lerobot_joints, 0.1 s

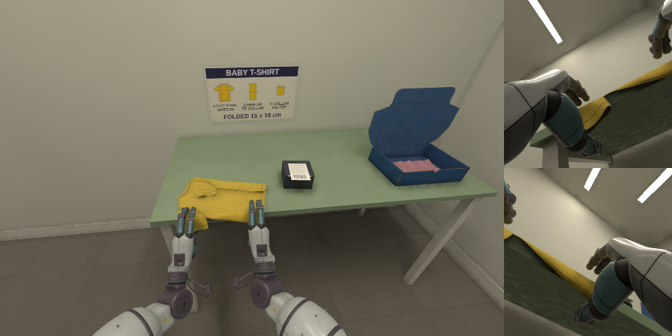R joints 43 17 -41 81 -123 -55 135, 796 -66 772, 100 -1 -4, 4 0 100, 87, tips 21 4 153, 30 112 155, 5 112 154. L joints 48 31 -53 80 -114 -62 144, 794 162 757, 100 -9 -4, -4 0 -100, 89, tips 21 -3 153, 30 -113 155, 6 -113 154. Torso joints 413. Base. Head -5 35. Camera 232 -8 1382, 82 -7 -57, -9 -100 0
{"right_j1.pos": 42.7, "right_j2.pos": 16.6, "right_j3.pos": -41.0, "right_j4.pos": 80.7, "right_j5.pos": -122.8, "right_j6.pos": -55.5, "right_j7.pos": 135.4, "right_grip.pos": 73, "right_thumb_x.pos": 20.9, "right_thumb_y.pos": 4.3, "right_thumb_z.pos": 153.4, "right_index_x.pos": 30.2, "right_index_y.pos": 111.5, "right_index_z.pos": 154.8, "right_middle_x.pos": 5.4, "right_middle_y.pos": 111.8, "right_middle_z.pos": 154.5, "left_j1.pos": 48.2, "left_j2.pos": 31.4, "left_j3.pos": -52.5, "left_j4.pos": 80.5, "left_j5.pos": -113.6, "left_j6.pos": -62.2, "left_j7.pos": 144.4, "left_grip.pos": 75, "left_thumb_x.pos": 20.9, "left_thumb_y.pos": -3.1, "left_thumb_z.pos": 153.4, "left_index_x.pos": 30.1, "left_index_y.pos": -113.0, "left_index_z.pos": 154.7, "left_middle_x.pos": 5.6, "left_middle_y.pos": -112.9, "left_middle_z.pos": 154.4, "t1.pos": 412.6, "forward.pos": 0.0, "left.pos": 0.0, "turn_left.pos": 0.0, "pan.pos": -5.0, "tilt.pos": 34.9}

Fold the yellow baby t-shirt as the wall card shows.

{"right_j1.pos": 42.6, "right_j2.pos": 16.6, "right_j3.pos": -40.9, "right_j4.pos": 80.9, "right_j5.pos": -122.8, "right_j6.pos": -55.4, "right_j7.pos": 135.3, "right_grip.pos": 70, "right_thumb_x.pos": 20.9, "right_thumb_y.pos": 7.3, "right_thumb_z.pos": 153.4, "right_index_x.pos": 30.2, "right_index_y.pos": 108.5, "right_index_z.pos": 154.8, "right_middle_x.pos": 5.5, "right_middle_y.pos": 107.8, "right_middle_z.pos": 154.5, "left_j1.pos": 48.0, "left_j2.pos": 31.6, "left_j3.pos": -52.4, "left_j4.pos": 80.9, "left_j5.pos": -113.5, "left_j6.pos": -62.2, "left_j7.pos": 144.1, "left_grip.pos": 72, "left_thumb_x.pos": 20.9, "left_thumb_y.pos": -6.1, "left_thumb_z.pos": 153.4, "left_index_x.pos": 30.2, "left_index_y.pos": -110.1, "left_index_z.pos": 154.7, "left_middle_x.pos": 5.6, "left_middle_y.pos": -108.9, "left_middle_z.pos": 154.4, "t1.pos": 412.6, "forward.pos": 0.2, "left.pos": 0.0, "turn_left.pos": 0.0, "pan.pos": -5.1, "tilt.pos": 34.9}
